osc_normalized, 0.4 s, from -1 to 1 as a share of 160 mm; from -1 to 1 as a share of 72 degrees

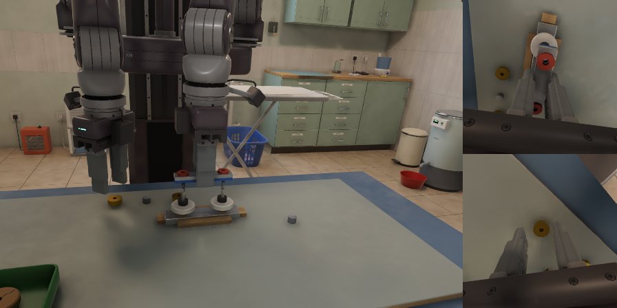R 398 -131 56, -1 0 -100, -79 62 1, 37. L 472 23 89, 1 0 -100, 100 0 1, 19. Base. Camera 952 -72 308, -90 26 -34, 26 96 6

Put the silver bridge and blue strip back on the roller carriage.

[0.000, 0.000, 0.000, 0.000, 0.000, 0.000, 0.22, 0.000, 0.000, -0.017, 0.000, 0.000, 0.000, 1.00, 0.000, 0.000, 0.000]
